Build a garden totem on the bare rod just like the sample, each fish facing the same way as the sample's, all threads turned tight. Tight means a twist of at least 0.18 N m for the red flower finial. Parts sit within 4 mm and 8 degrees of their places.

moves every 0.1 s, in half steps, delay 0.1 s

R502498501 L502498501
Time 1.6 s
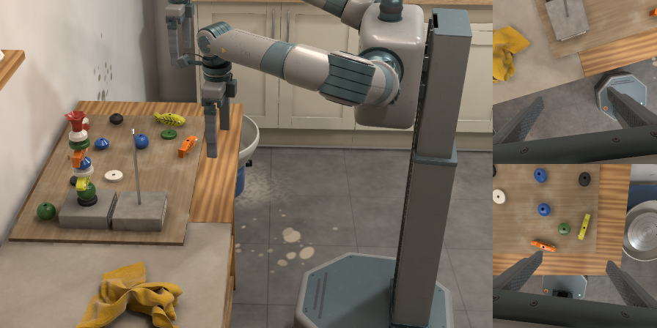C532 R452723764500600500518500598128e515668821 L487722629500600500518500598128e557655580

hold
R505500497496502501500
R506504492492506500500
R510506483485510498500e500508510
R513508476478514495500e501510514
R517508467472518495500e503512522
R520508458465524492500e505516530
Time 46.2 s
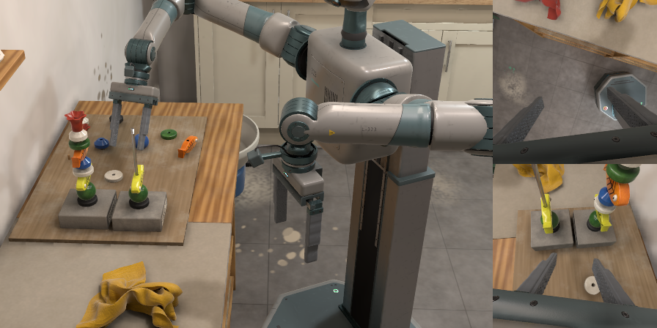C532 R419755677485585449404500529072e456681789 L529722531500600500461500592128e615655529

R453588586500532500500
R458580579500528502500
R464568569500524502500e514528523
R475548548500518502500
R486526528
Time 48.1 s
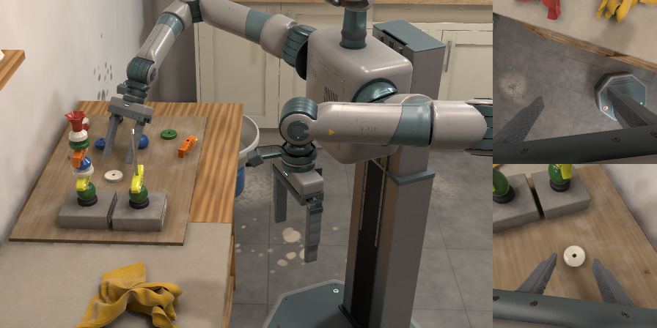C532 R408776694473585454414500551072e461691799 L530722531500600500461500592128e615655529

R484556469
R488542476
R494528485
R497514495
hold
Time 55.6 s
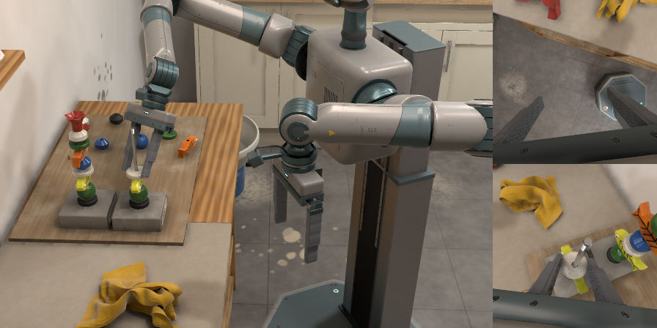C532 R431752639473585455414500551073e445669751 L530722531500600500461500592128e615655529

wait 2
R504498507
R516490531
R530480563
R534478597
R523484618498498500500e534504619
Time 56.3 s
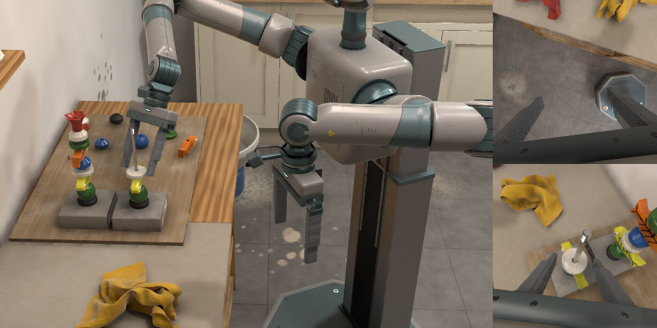C532 R433751642473585455414500551072e446668755 L529722531500600500461500592128e615655529

R496500625500496500500e538518629
R469518623500494498492e542532626
R449530618500494498500e544542617
R440536616500494498500
R438534616500494500500
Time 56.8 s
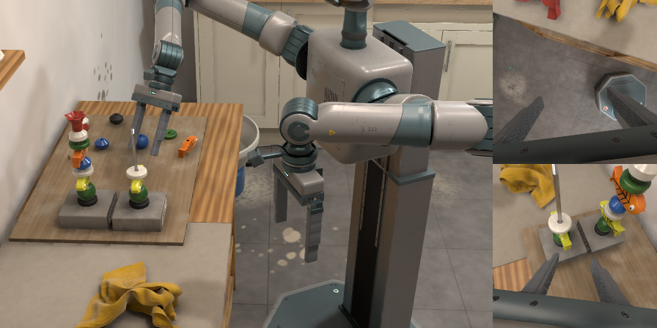C532 R430752669475584453412500548064e456674785 L529722531500600500461500592128e615655529

R438534616502494500500
R438534616502494501500
R438536614502494501500e547540575
R438536614500494502500e545542563
R436536615500494500500e543538557
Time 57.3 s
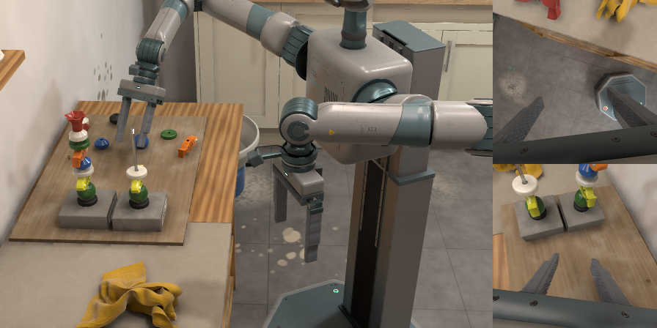C532 R417759693477585452410500544064e466684803 L529722531500600500461500592128e615655529

R436534615500494500500e539538548
R436534615500494500500e535534541
R438534614500494502500e529532532
R438534614500494502500e523530525
R438534614500494502500e517526518
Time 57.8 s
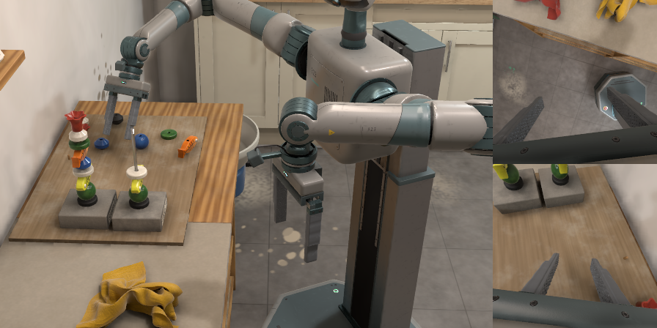C532 R405766714479585451408501540064e472691811 L529722531500600500461500592128e615655529

R439534612502494501500e511520512
R447530600500494502500e503514503
R458524580e498514500
R473512550
R488504526
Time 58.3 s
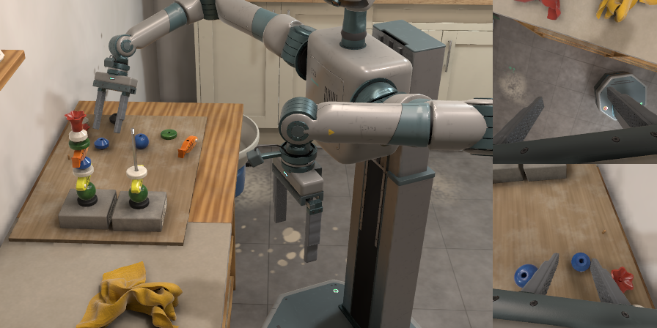C532 R393773736481584450407500536064e475695814 L529722532500600500461500592128e615655529

R498500509502500500500
hold
hold
hold
R496518484
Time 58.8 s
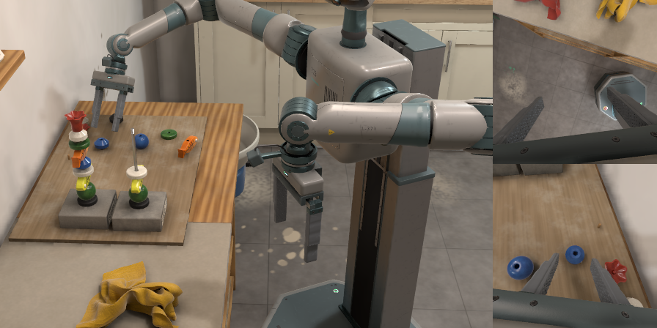C532 R391774739482585450406500535064e475696814 L529722531500600500461500592128e615655529

R491536471
R488552462
R489552464
R491542473
R496528483
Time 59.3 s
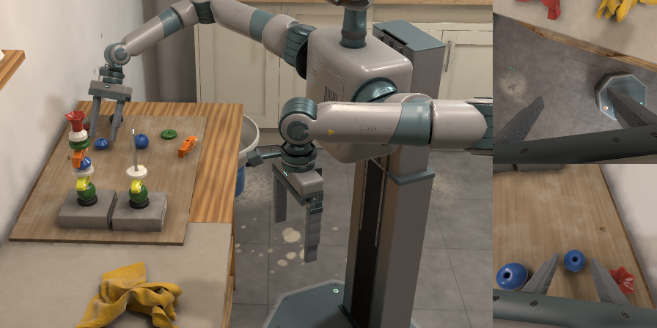C532 R389781734482585450406501535064e470697810 L529722531500600500461500592128e615655529

R498514490
hold
hold
hold
R502498501500500502460
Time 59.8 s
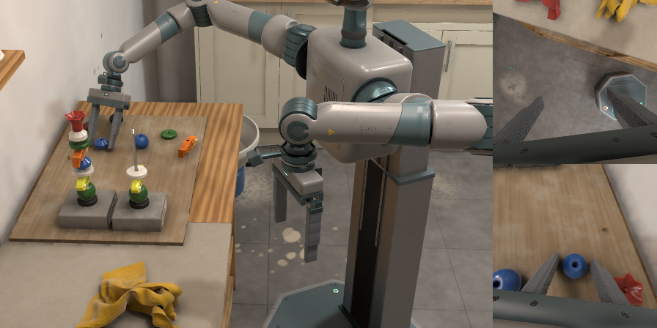C532 R388786732482585450406500535064e468698808 L529722532500600500461500592128e615655529

R502498501500500502460
R502498501500500500460
R502498500500500500490
R502498500500500500490
R502498500500500500490
hold
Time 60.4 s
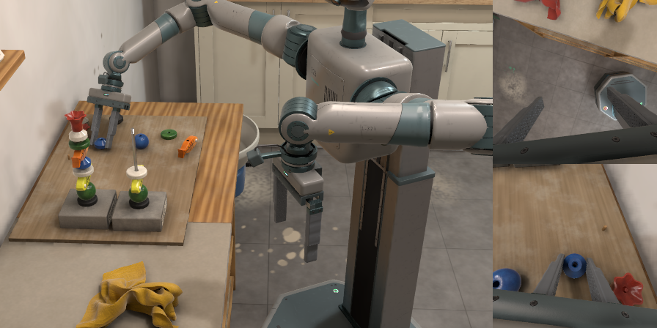C532 R388786732481585450406500535044e468698808 L529722531500600500461500592128e615655529

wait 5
R504496499
hold
hold
hold
R503464497e505484503
R506430492e507470504
R513398476
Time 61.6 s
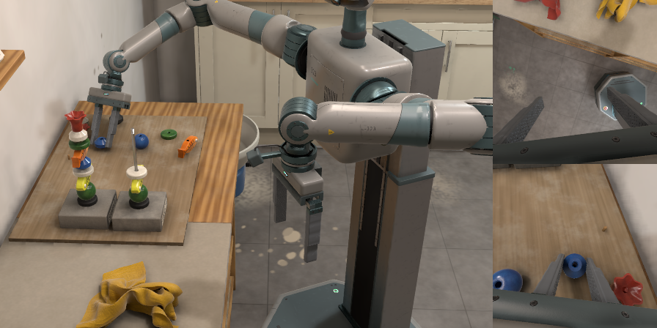C532 R388783731481585450406500535044e469698808 L529722532500600500461500592128e615655529

R524390457500502500500
R534394432
R541406416500504500500
R546416404500504500500e487458481
R548420402500506500500e481454472
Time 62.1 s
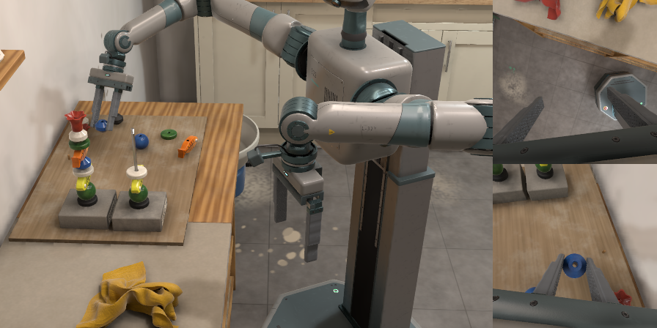C532 R394763720480585451407500537044e470690809 L529722532500600500461500592128e615655529

R548420402e477448465
R548420402500504500500
R548420402498504499500
R548420402498506499500
R550420401498506500500e474440445
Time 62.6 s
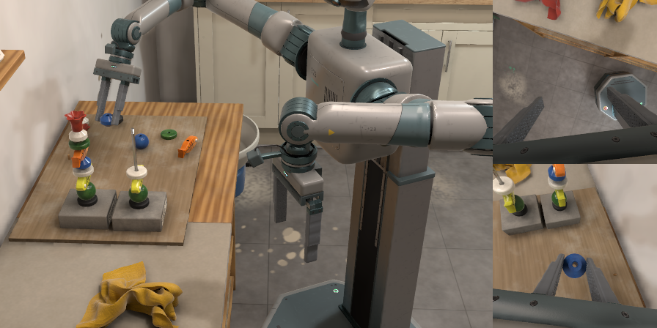C532 R404745697478585452409500541044e465678801 L529722531500600500461500592128e615655529

R548420402500506500500e474434438
R548420402e475430432
R548420402500504500500e476432428
R548420402500504500500e479430425
R548420402498506500500e483432422
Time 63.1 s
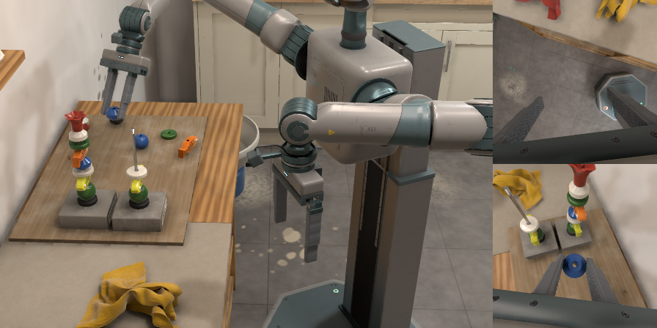C532 R414728676476585453411500545044e461664787 L529722531500600500461500592128e615655529

R548420402498506500500e487430417
R548420402498506500500e491430414
R548422402e494430411
R550426401500504500500e497432406
R551440397500504500500e500438399
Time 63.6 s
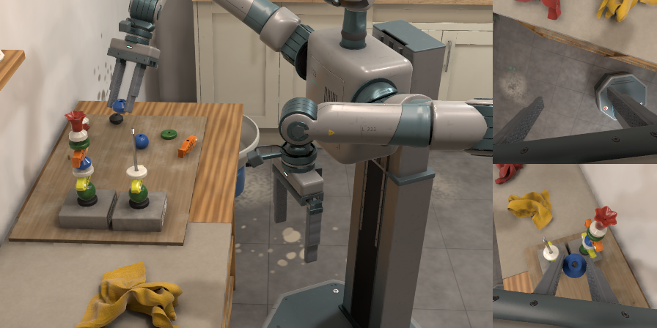C532 R423712655474585454412500548044e459649770 L529722531500600500461500592128e615655529

R552462394498506500500e499448395
R544494411498504500500e494468411
R532520438e490486435
R517526471e491500463
R508518492
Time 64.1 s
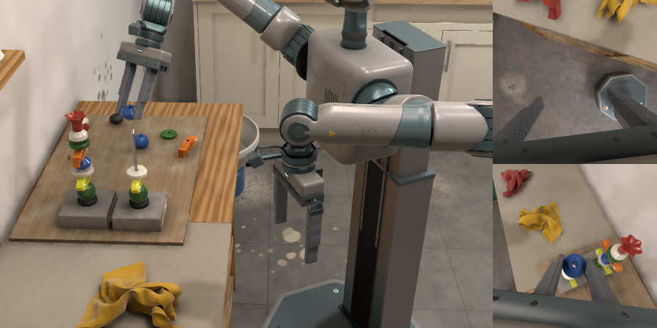C532 R431711638473585455414499551044e459641753 L530722531500600500461500592128e615655529

hold
hold
hold
hold
R499510504
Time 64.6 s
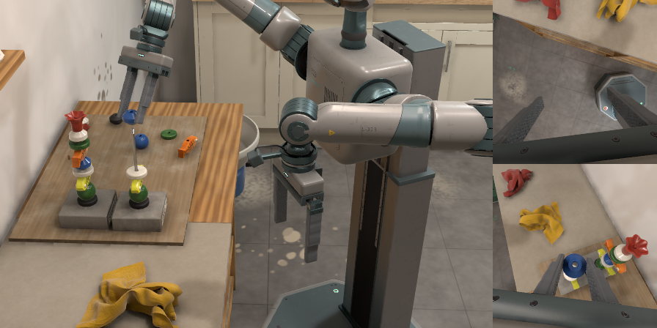C532 R432712638473585454414500550044e458642753 L530722531500600500461500592128e615655529

R498520507
R498528507
R499526504
R501526504
R503534503
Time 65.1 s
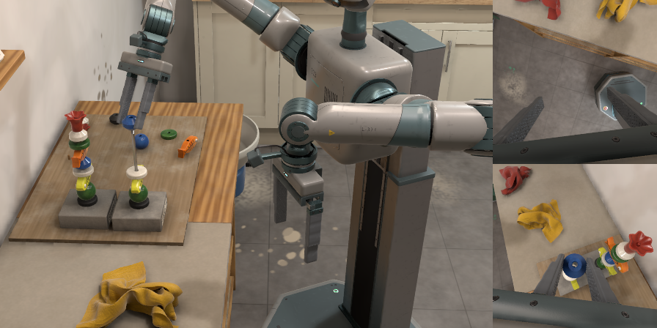C532 R431717638473585454414500550044e457644753 L529722531500600500461500592128e615655529

R503560503e484520487
R500584502e479528483
R500600502e474536480
R500606502e470544479
R500600502e470548479
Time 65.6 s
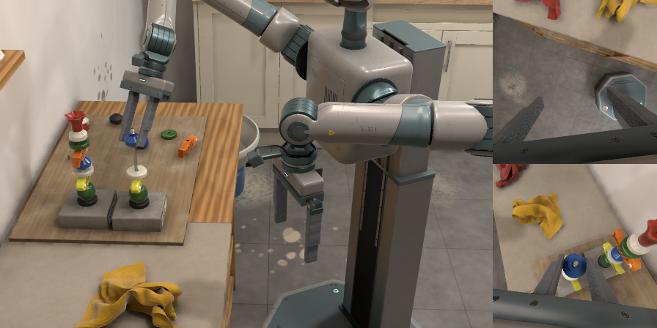C532 R431733638473585454414500551044e453649750 L530722531500600500461500592128e615655529

R500588502e474544480
R500564502
R500542502
R502522501
hold
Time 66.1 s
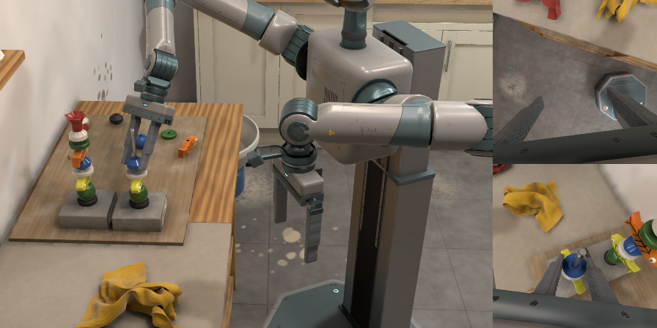C532 R431747638473585454414500550044e449656748 L530722531500600500461500592128e615655529

hold
hold
R500498502500500500521
hold
hold
hold
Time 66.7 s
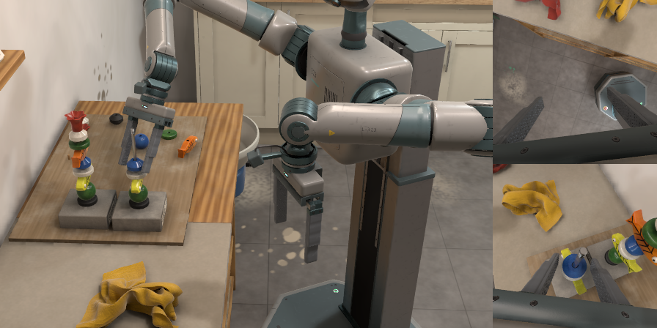C532 R431747638473585454414500550065e449656747 L530722531500600500461500592128e615655529

R504496509
R519488534
R537480565
R549480599501500498500e527486590
R555490620505498497500e528506611
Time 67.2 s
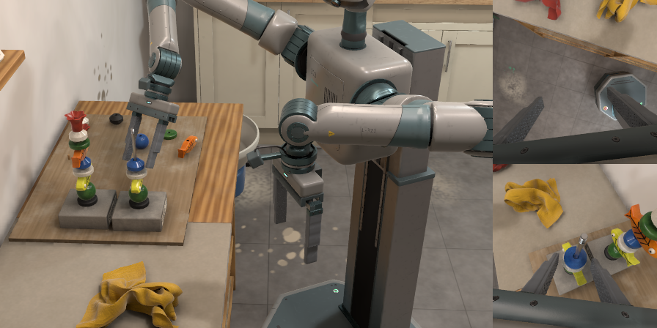C532 R434746644473585454414500550065e450656752 L529722531500600500461500592128e615655529

R551510631511496493500e523530618
R545530637516492492478e521550616
R538544637518492491500e520568614
R534550638520492491500e527564607
R534554638520492491500e531576610
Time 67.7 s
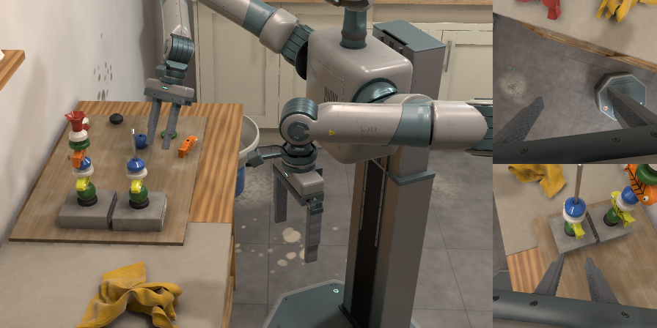C532 R444751674479590461412499547043e457664781 L529722531500600500461500592128e615655529

R535552640520490491500e539578608
R535552640520492489500e546572604
R534552638520492489500e554570600
R534552638520492491500e559576595
R534550636520492491500e566572593
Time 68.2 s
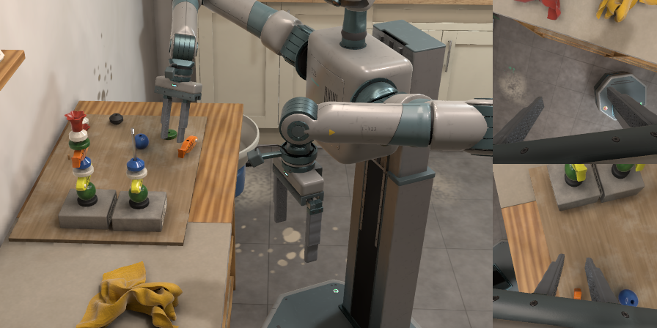C532 R451762702487595473409499541043e467680803 L529722531500600500461500592128e615655529

R534550638520492491500
R533548634520492491500
R530544620518492491500
R525534599515494494500
R516522564509496496500
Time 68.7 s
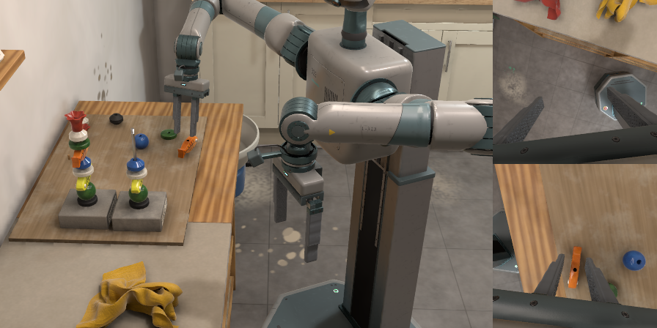C532 R457771728494599485407500535043e483694820 L530722532500600500461500592128e615655529

hold
hold
hold
hold
hold
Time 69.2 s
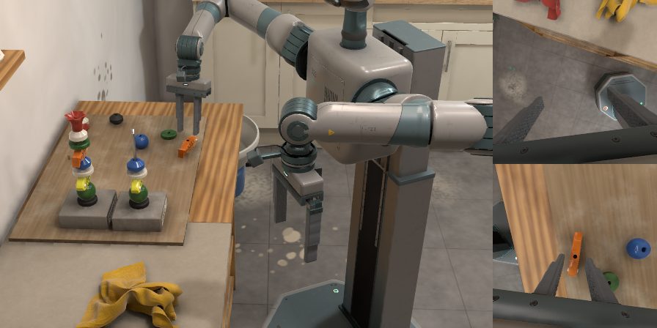C532 R458773732495599487406500535043e485696822 L529722531500600500461500592128e615655529

R500524498
R499548494
R498566492e475514482
R498564492e478518485
R500550494e482518486
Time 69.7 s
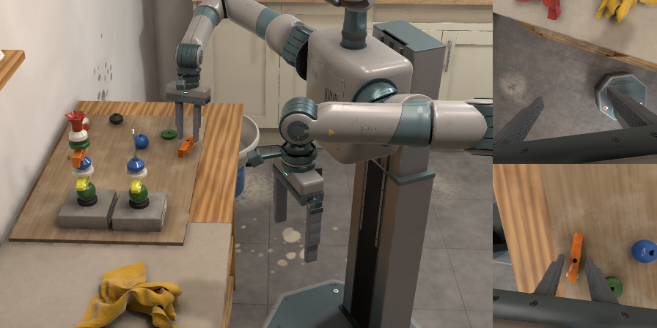C532 R457782731496599487406500535043e482697820 L529722531500600500461500592128e615655529

R501534498500500502500
R501518498
hold
hold
hold
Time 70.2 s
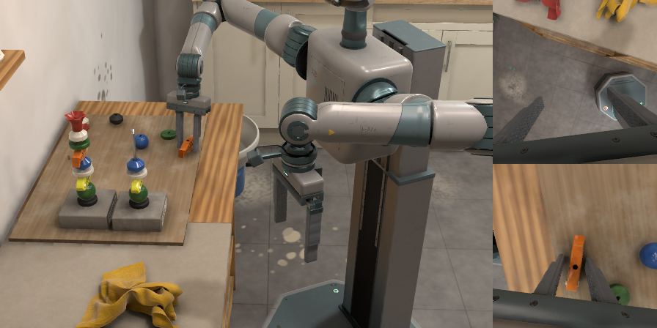C532 R457786730495599487406500535043e481699819 L529722531500600500461500592128e615655529

R500498502500500500460
R500498502500500500460
R500498502500500500461
hold
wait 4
R502464500
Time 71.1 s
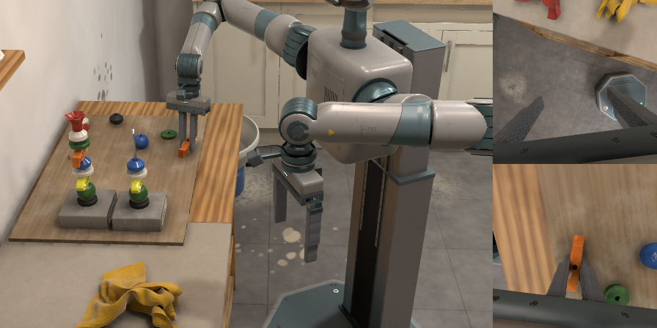C532 R457786730495599487406500535020e481699819 L529722531500600500461500592128e615655529

R500428494
R496396474500498500500
R490386451500494500500
R482392426500490500500
R475400409500488500500e422428420
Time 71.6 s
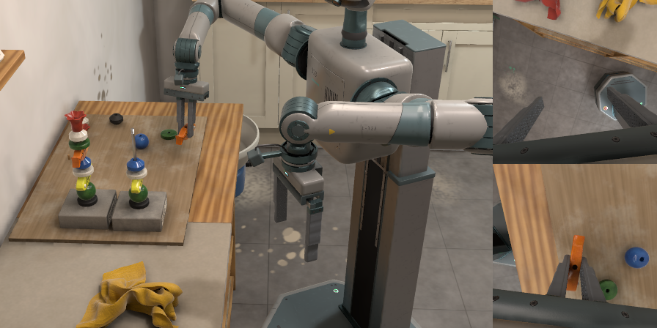C532 R456768724495599487405500532020e477692815 L530722532500600500461500592128e615655529

R472408398500488500500e420420411
R472410396500488500500
R474412395500488500500
R474412395498488500500
R474412395498488500500
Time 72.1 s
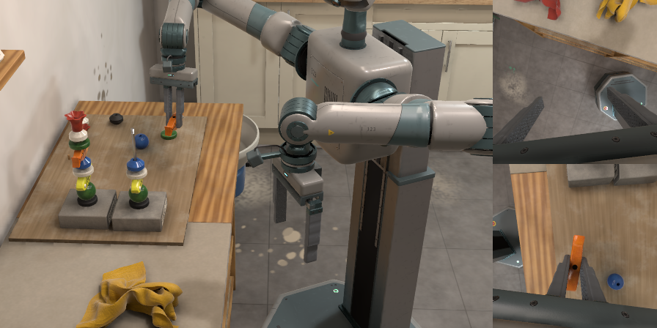C532 R450751705497599487403500525020e464679799 L529722531500600500461500592128e615655529

R474412395498488500500
R472412396498486500500e462436396
R472414398500486500500
R472412398498488500500
R474412397498488500500
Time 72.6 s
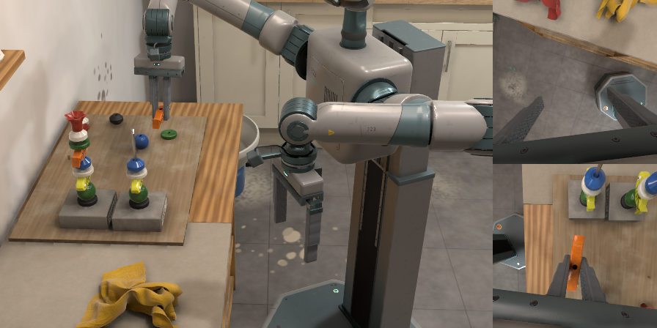C532 R443732680498599487401500515020e453664774 L529722531500600500461500592128e615655529

R474412395498488500500
R472414398500488500500e487452388
R472414396500488502500
R471418394499488502500
R470434388499488502500
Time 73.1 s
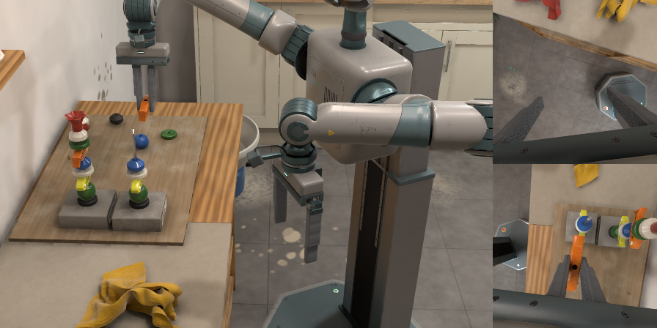C532 R438716660500599487400501507020e451656756 L529722531500600500461500592128e615655529

R470458386498490500500
R475496407498492500500e491502399
R482526436e491512432
R490530469499498502500
hold
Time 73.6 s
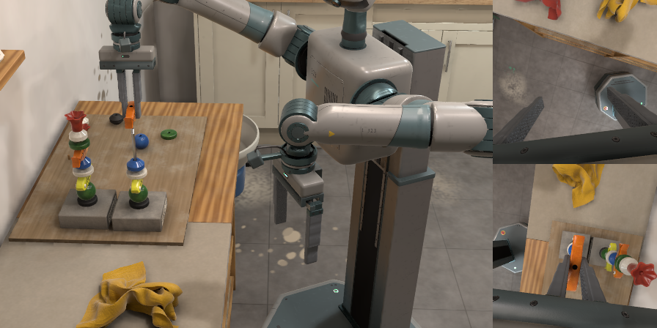C532 R432712640500599487400501501020e449653734 L529722531500600500461500592128e615655529

R500504502
hold
hold
hold
hold
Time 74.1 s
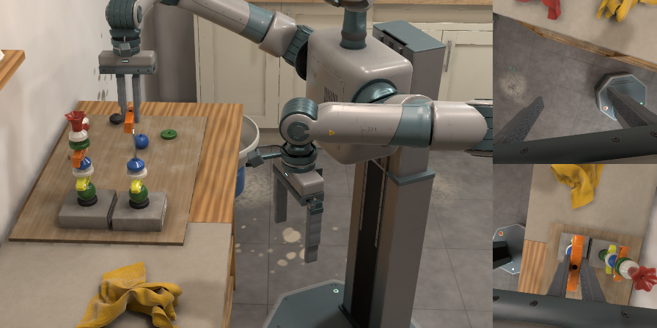C532 R432714639500599486400500501020e449654732 L530722531500600500461500592128e615655529

hold
R501498506
hold
R501498506
hold
hold
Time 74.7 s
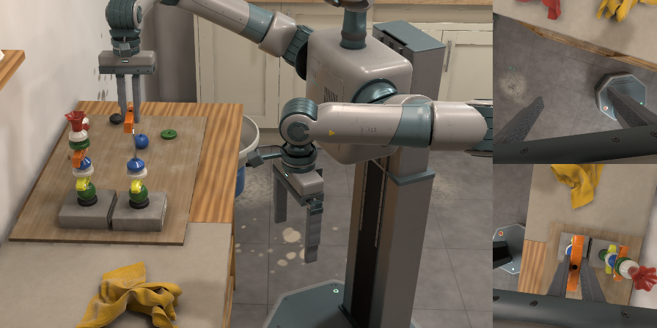C532 R432714640500599486400500501020e449654733 L530722531500600500461500592128e615655529

R501508504
R503516503
R503524503
R501522504
R501514504
hold
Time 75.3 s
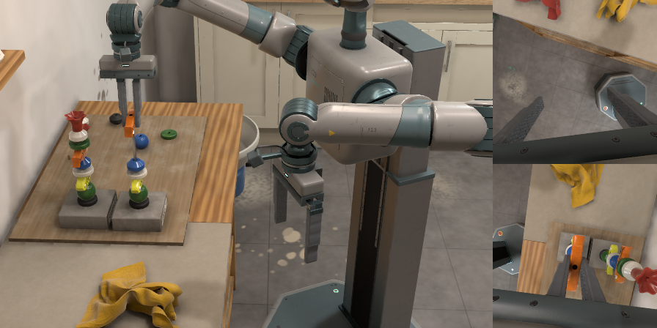C532 R432718640500599486400500501020e448656733 L529722531500600500461500592128e615655529

hold
hold
R503524503
R501552504
R501576504e484536500
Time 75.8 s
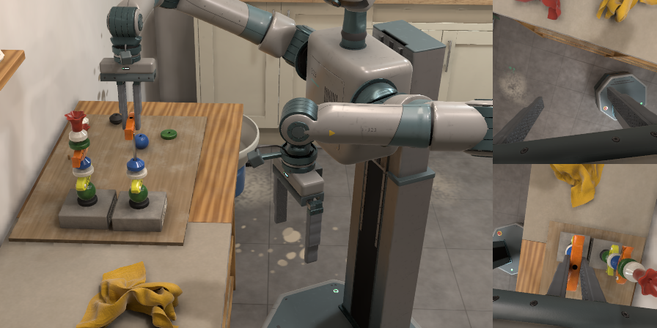C532 R432721640500599486400500501020e447658733 L530722531500600500461500592128e615655529

R501584504e484538500
R501578504e485536500
R501572504e487536497
R501554504
R503538503
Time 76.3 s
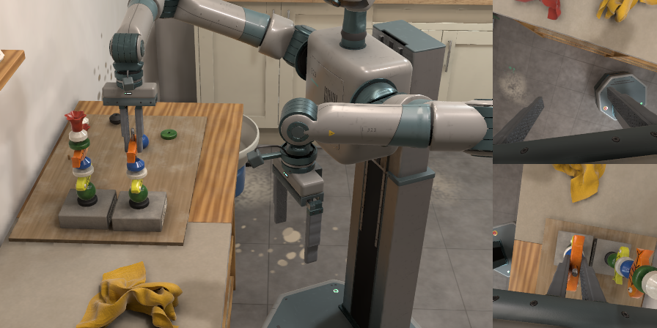C532 R432738640500599486400500501020e444665734 L530722531500600500461500592128e615655529

hold
R501506504
hold
hold
R500500502500500500522
hold
